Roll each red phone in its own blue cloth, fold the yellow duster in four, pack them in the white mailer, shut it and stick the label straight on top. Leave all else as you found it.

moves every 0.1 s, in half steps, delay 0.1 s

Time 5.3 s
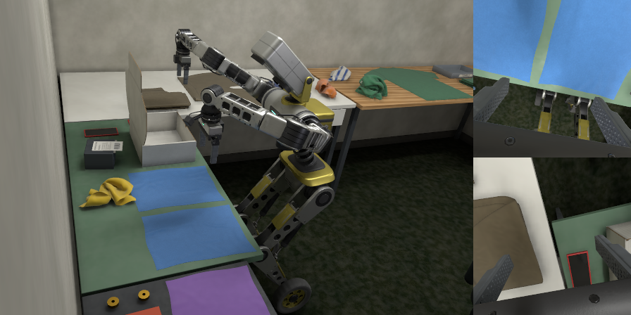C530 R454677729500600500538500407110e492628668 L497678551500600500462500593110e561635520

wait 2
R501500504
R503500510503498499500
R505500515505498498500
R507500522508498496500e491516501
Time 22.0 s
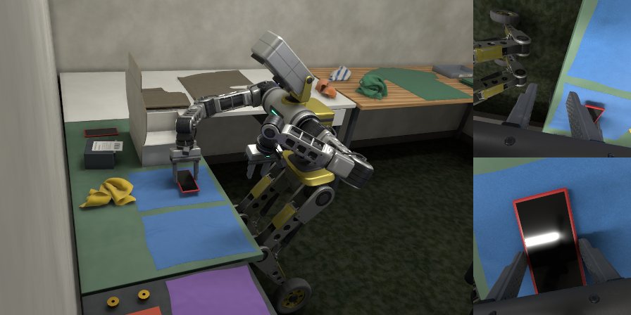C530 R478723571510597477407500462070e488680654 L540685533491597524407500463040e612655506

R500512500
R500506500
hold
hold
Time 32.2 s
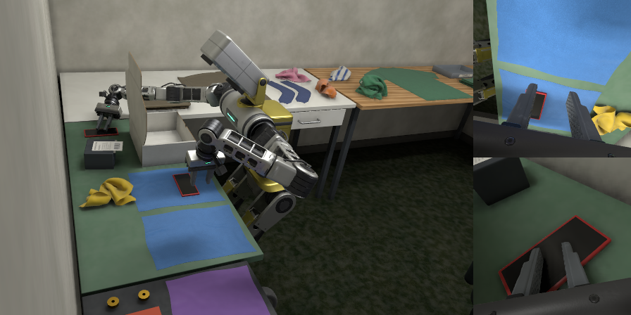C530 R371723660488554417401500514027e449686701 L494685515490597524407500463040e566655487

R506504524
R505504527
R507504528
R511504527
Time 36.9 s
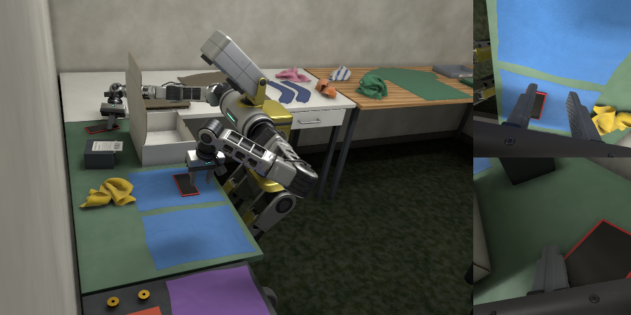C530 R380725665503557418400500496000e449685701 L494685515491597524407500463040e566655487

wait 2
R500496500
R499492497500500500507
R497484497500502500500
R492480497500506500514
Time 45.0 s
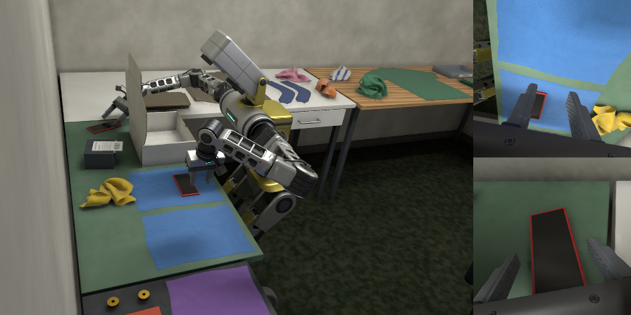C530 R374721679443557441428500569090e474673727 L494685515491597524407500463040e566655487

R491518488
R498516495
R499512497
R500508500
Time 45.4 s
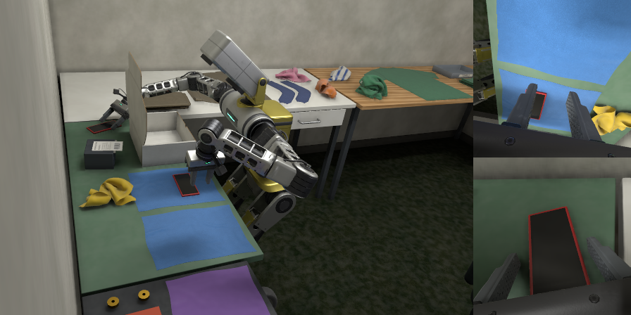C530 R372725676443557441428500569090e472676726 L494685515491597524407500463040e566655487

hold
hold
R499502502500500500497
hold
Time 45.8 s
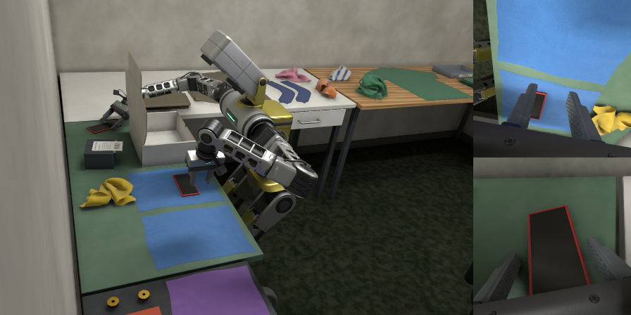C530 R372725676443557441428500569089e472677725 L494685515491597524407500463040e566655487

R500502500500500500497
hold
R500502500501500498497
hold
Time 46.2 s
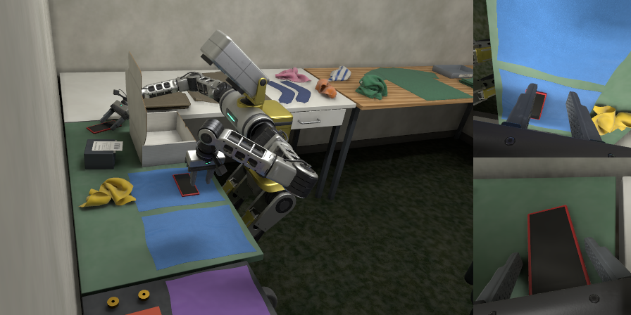C530 R372725676443557441428500569081e472677725 L494685515491597524407500463040e566655487

R500502500500500500497
hold
R500502500500500500497
hold
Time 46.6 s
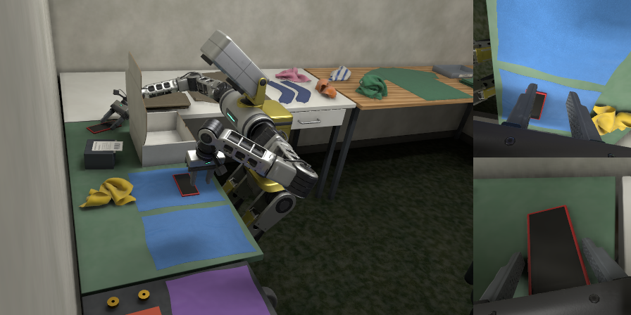C530 R372725677443557441428500569075e472677725 L494685515491597524407500463040e566655487

R500502500500500500497
hold
R500502500500500500497
hold
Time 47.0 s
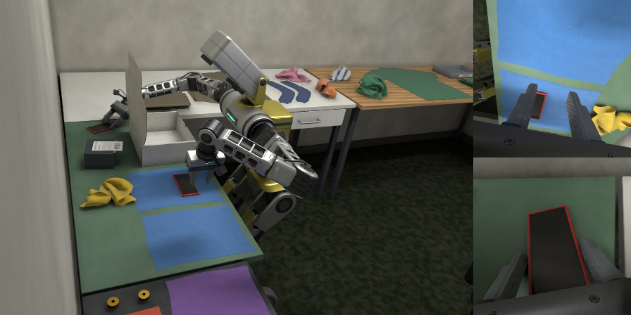C530 R372725677443557441428500569070e472677725 L494685515491597524407500463040e566655487

R500502500501500498497
hold
hold
R500502500500500500500
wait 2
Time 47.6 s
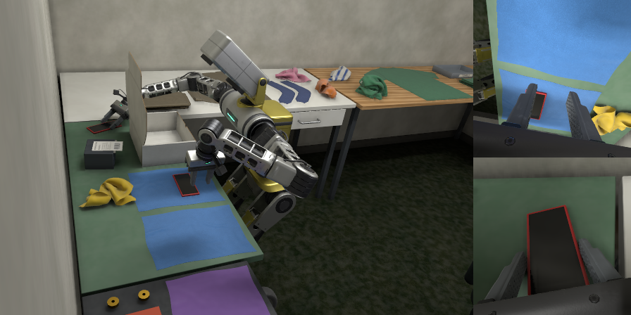C530 R372725677443557441428500569070e472677725 L494685515491597524407500463040e566655487

B497500500
B487500500
B473500500
B459500500
B449500500
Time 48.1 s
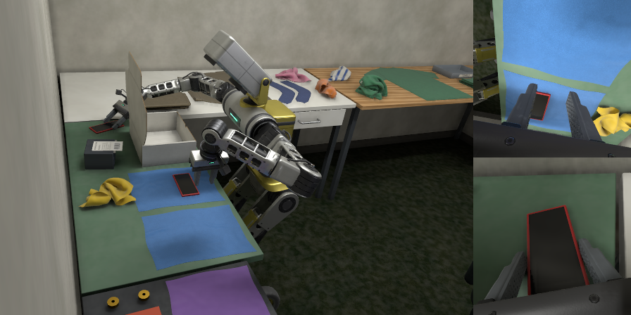C530 R377725678443557441428500569070e477677727 L499685517491597524407500463040e571655489

B443500500
R504502501 B441500499
B444500499
B451500500
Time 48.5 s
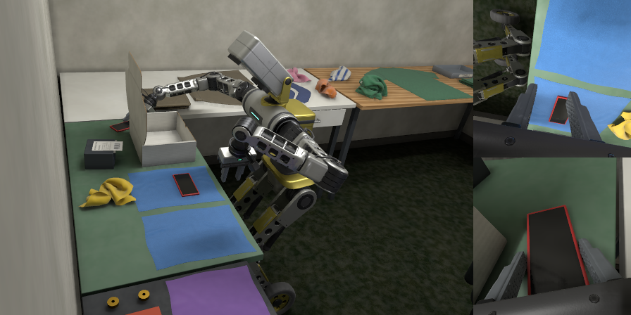C530 R399725688443557441428500569070e499677737 L521685526491597524407500463040e593655498

B461500500
B475500500
B489500500
hold
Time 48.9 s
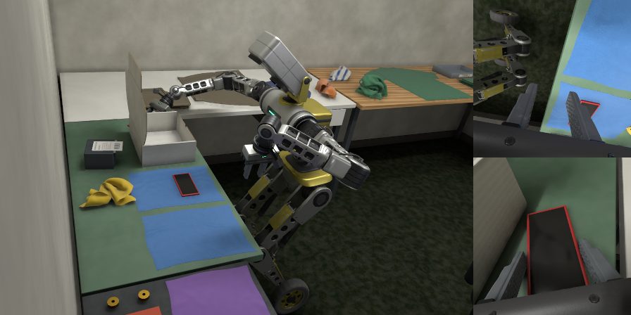C530 R416725694443556441428500570070e516677743 L538684533490597524407500463040e609655505

hold
hold
hold
hold
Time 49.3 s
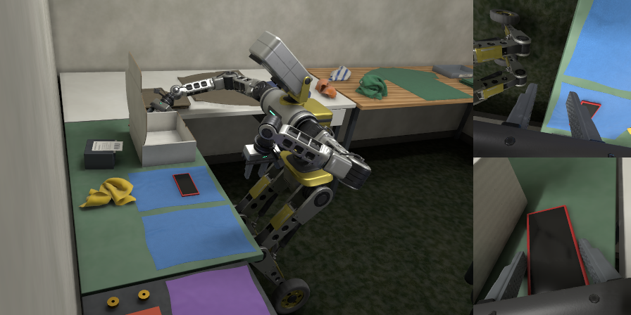C530 R416725695443557441428500569070e516677743 L538685533490597524407500463040e610655505

R499500502500504500500
R498500506500510500500
R499502510500518500500
R498502512500524500500
R497502514501526498500
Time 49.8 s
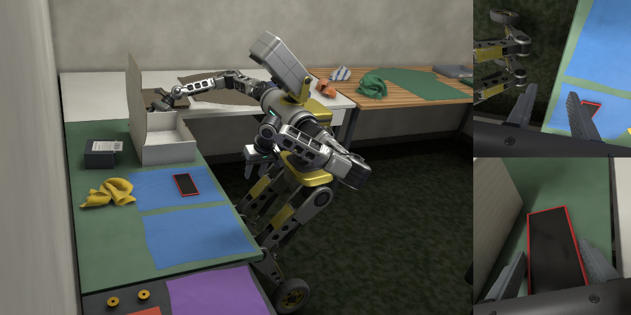C530 R416725696439557445433500575070e517675744 L538685533491597524407500463040e610655505

R497502514500524500500
R500502513500520500500
R499502508500514500500
hold
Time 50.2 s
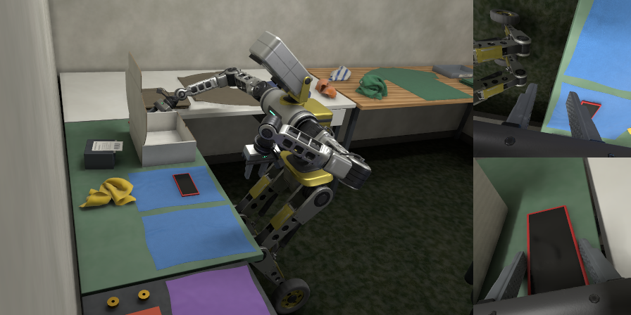C530 R416725698430557457447500585070e519672746 L538685533491597524407500463040e610655505

hold
hold
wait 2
R500502500501500498504
hold
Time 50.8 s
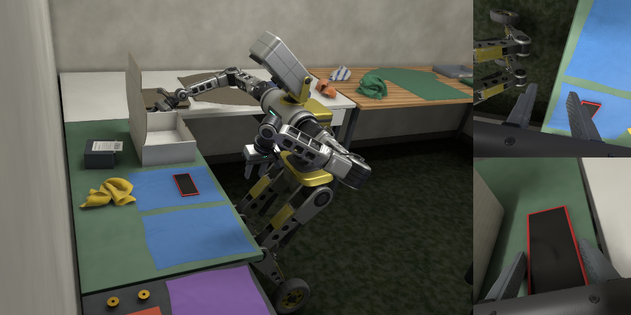C530 R416725699429557459450500586070e519671746 L538685533491597524407500463040e610655505

R498502499505500493515
R496500499507500486500
R494500500511500481500
R493500495515500476500
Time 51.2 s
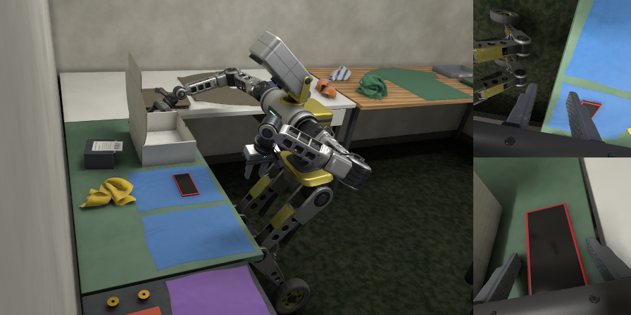C530 R415725699433564461450500587088e518672745 L538685533491597524407500463040e610655505

R493498495516500472500
R495496496516500472500
R496498499516500472500
R498500499516500472500
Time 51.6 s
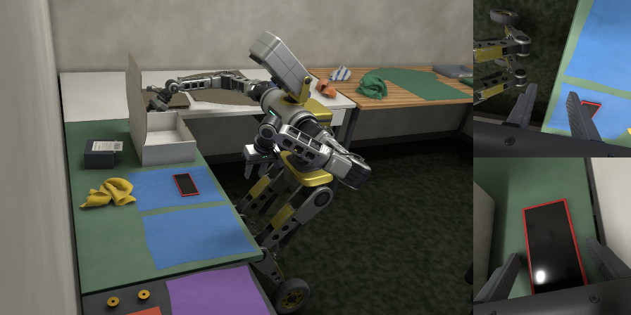C530 R414725698448580470450500586088e511677741 L538685533491597524407500463040e610655505

R498502499516500472500
R498502499518500473500
R500504500518500473500
R500504500516500474500
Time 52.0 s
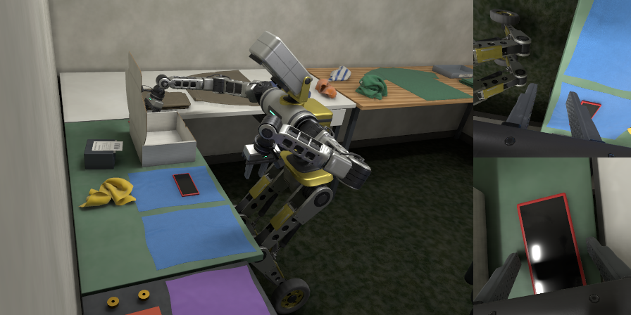C530 R414725698467592481450500586088e502680732 L538685533491597524407500463040e610655505

R500504500514500478500
R501504498510500483500
R501504498505500491500
R500504500
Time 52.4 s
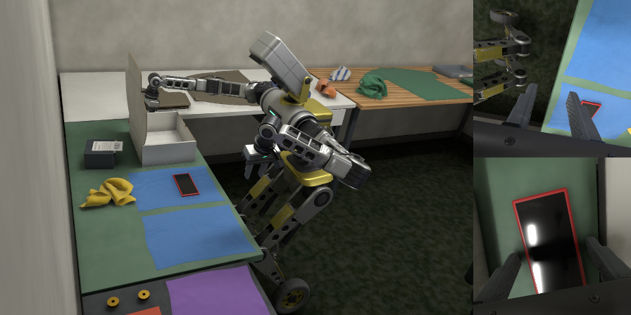C530 R414726698481598489450500586088e494679723 L538685533491597524407500463040e610655505

R499504502
hold
hold
hold
R500500500501500498494
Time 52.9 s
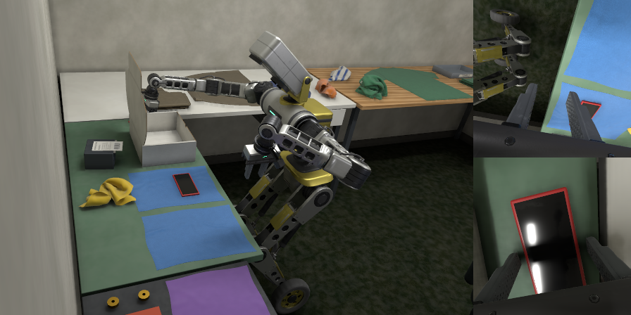C530 R414727698482598489450500586088e494679722 L538685533491597524407500463040e610655505

hold
R500500500500500500494
hold
R500500500500500500494
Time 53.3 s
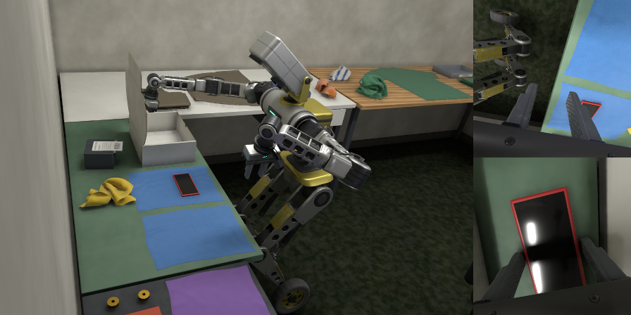C530 R414727698482598489450500586076e493679721 L538685533491597524407500463040e610655505

hold
R500500500500500500494
hold
hold
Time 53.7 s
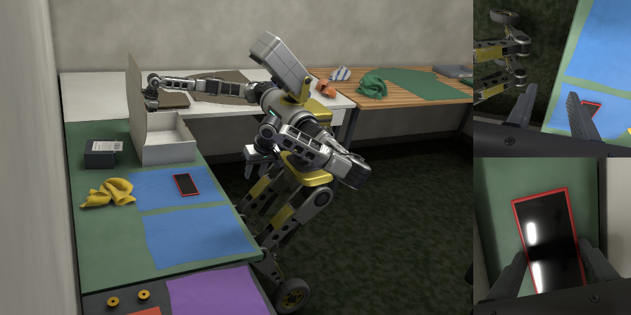C530 R414727698482598489450500586070e493679721 L538685533491597524407500463040e610655505

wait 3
R500496500
R502492501
R503482503
R505472504
R509458505
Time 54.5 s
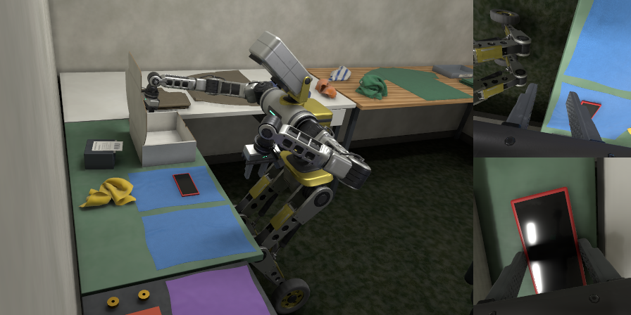C530 R414725698482598489450500586070e494679722 L538685533491597524407500463040e610655505

R515442505
R524428504
R530418504
R536414500500498500500
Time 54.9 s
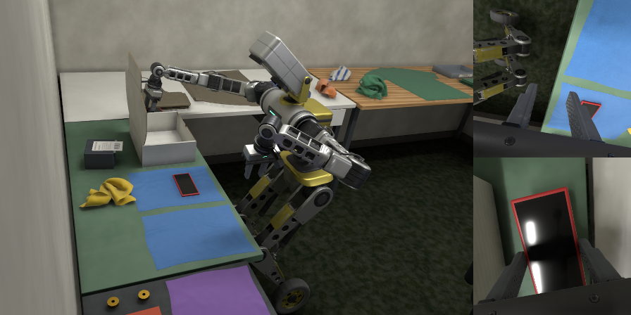C530 R419711699482598490450500586070e495675725 L538685533491597524407500463040e610655505

R539416493500494500500
R544432477500488500500
R550450461500482500500
R556468445501474498500
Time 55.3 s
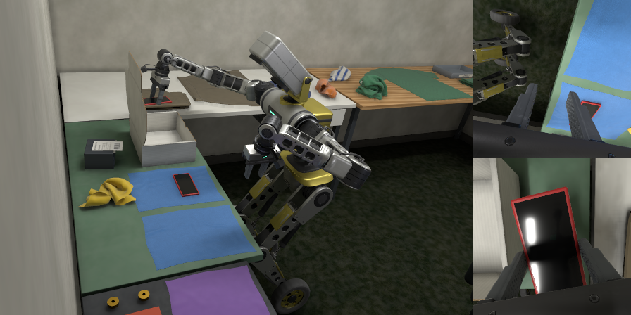C530 R428695696482598489444500583070e498670729 L538685533491597524407500463040e610655505

R560482432499468497500
R563490425498464499500
R563490425500464500500
R563490425500464500500
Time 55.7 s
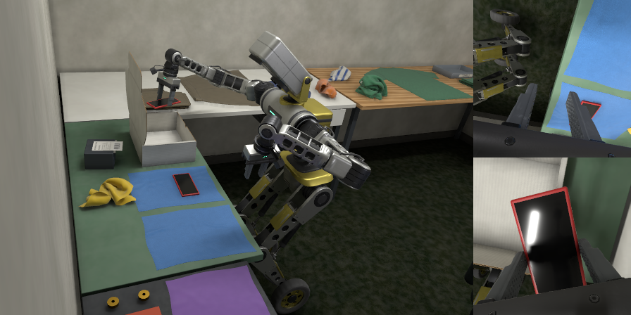C530 R441691682485598485426499567070e499670730 L538685533491597524407500463040e610655505

R564492423499464497500
R564492421499464497500e486498485
R562492420498464499500e482488479
R562494420500466500500e480488474
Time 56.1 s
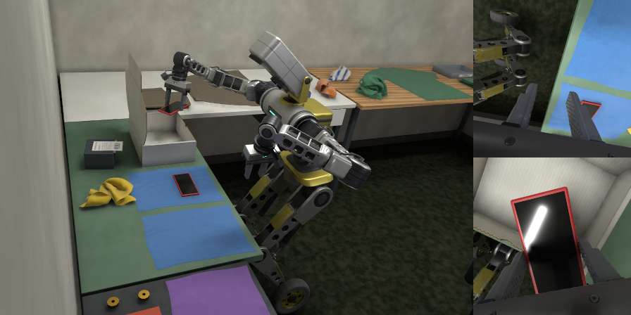C530 R454689665490598482411500545070e496670728 L538685533491597524407500463040e610655505

R563496418500466500500e474494465
R562498416498468499500e473488463
R559498417498470499500e472486454
R554496426500472500500
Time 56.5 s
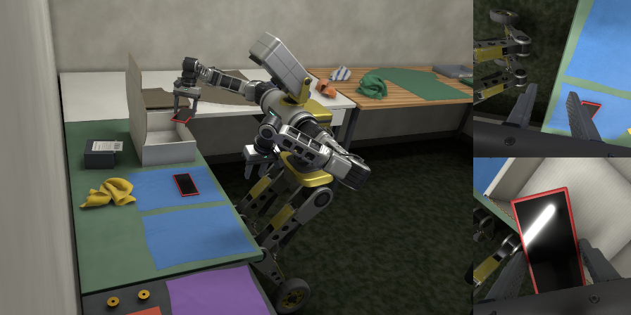C530 R468689647495598480402499522070e491668721 L538685533491597524407500463040e610656505

R546500438500476500500
R533502456499484497500
R520498473499490497500e490490480
R509498486e496490492
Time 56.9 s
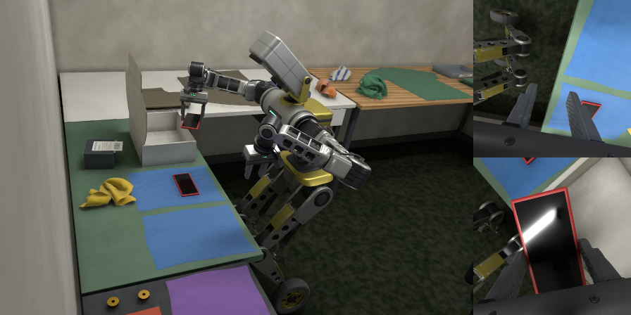C530 R476689635498598479400500507070e486667711 L538685533491597524407500463040e610655505

hold
hold
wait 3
B501500504
B501500512
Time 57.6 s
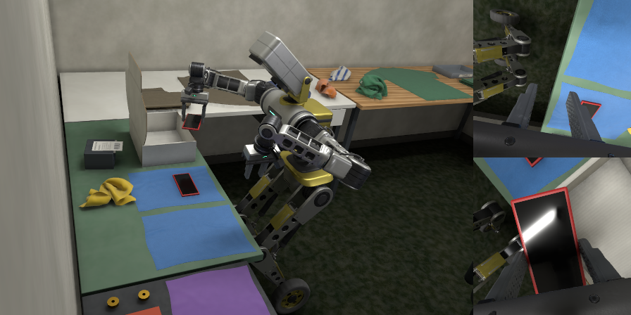C530 R477689634499598479400500505070e485666710 L538685533491597524407500463040e610655505

B500500521
B500500529
L503500499 B500500537
R501500498 B500500545
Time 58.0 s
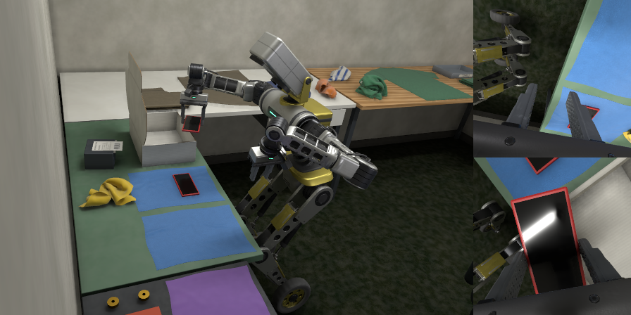C530 R477688627501598479400500500070e481666704 L544685530489597523409500458040e617655506

R501498498499498502500 B500500552
B500500558
R500498500500500500500 B500500563
B500500568
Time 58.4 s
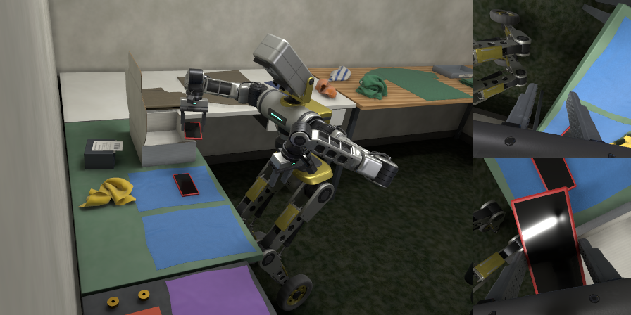C530 R479688610503598479401500483070e471666687 L560685525486597521417500444040e636656513

L502500501 B500500573
R501500498 B500500577
B500500580
B500500581
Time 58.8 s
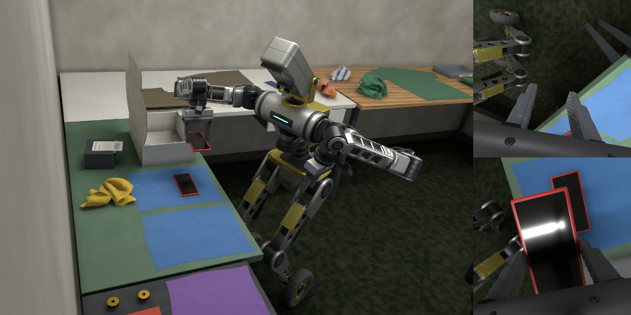C530 R487689588508598481407500462070e463666660 L585685522481597518431500427040e662656527

B500500581
B500500581
B500500581
B500500579
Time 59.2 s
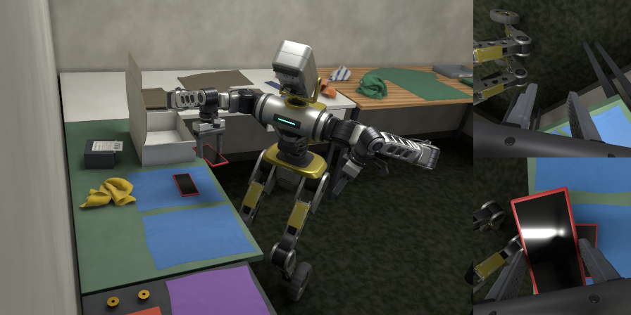C530 R500689567512598483418500443070e460666629 L609685524478597513449500414040e686656549

B500500575
B500500571
R499498502 B500500567
B500500562
